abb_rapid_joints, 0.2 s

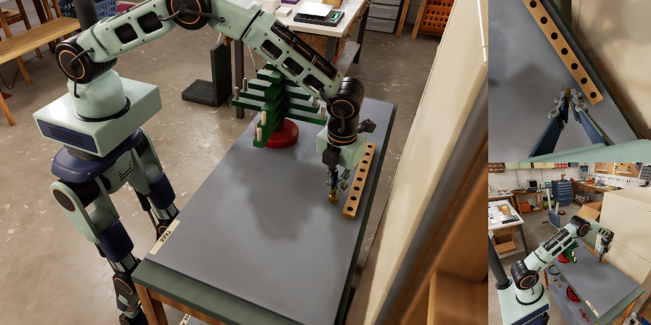R joints -2 57 5 67 4 53 -69, 672 90 55, 5 13 -99, 95 -32 0, 7. Torso joints 438. Base. Camera 750 -615 707, -33 69 -64, 91 42 -1
MoveAbsJ [-2.1,57.3,4.9,66.7,4.2,52.8,-69.4], vmax, fine, tool0;
g_MoveTo 7.3;
Set_torso [437.7];
Set_base [0.0,0.0,0.0];

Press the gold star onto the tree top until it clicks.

MoveAbsJ [-2.2,54.9,5.1,67.6,4.1,54.3,-69.1], vmax, fine, tool0;
g_MoveTo 0.0;
Set_base [0.1,0.2,0.0];
